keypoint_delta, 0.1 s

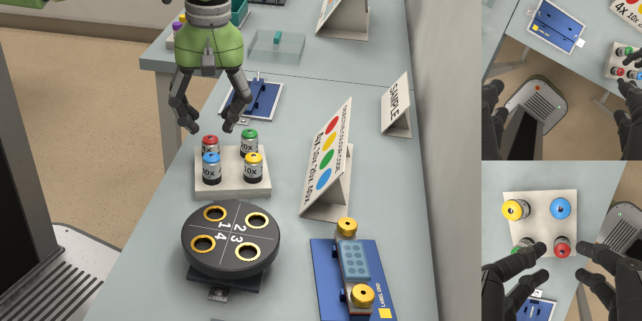R -39 394 636, 0 100 0, -100 0 -7, 33, tips 18 -24 147, 18 24 147, -18 24 147, -18 -24 147. L -109 259 826, 19 98 -11, 25 -15 -96, 126, tips 18 74 147, 18 -74 147, -18 -74 147, -18 74 147. Camera 481, 1 60 80, 100 -2 0

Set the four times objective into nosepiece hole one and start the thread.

R500508500495499500504499500t500504500i500497500m500497500r500503500 L500500500500500500500500500
